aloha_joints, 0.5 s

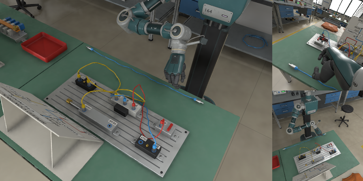R joints 41 38 -66 134 18 -80 82, 419 29 77, 6 34 -94, 99 7 9, 14, tips 17 26 107, 17 68 108, 6 43 74, -10 40 66, -21 39 59. Torso joints 668. Base. Camera 1082 217 782, -56 -35 -75, -56 83 3
[0.710, 0.667, -1.158, 2.344, 0.314, -1.397, 1.424, 0.15, 0.017, 0.026, 0.107, 0.017, 0.068, 0.108, 0.006, 0.043, 0.074, -0.010, 0.040, 0.066, -0.021, 0.039, 0.059, 0.668, 0.000, 0.000, 0.000]

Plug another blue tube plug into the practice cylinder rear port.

[0.557, 0.531, -1.212, 2.272, 0.142, -1.335, 1.595, 0.15, 0.017, 0.026, 0.107, 0.017, 0.068, 0.107, 0.006, 0.043, 0.073, -0.010, 0.041, 0.065, -0.021, 0.039, 0.059, 0.668, 0.000, 0.000, 0.000]
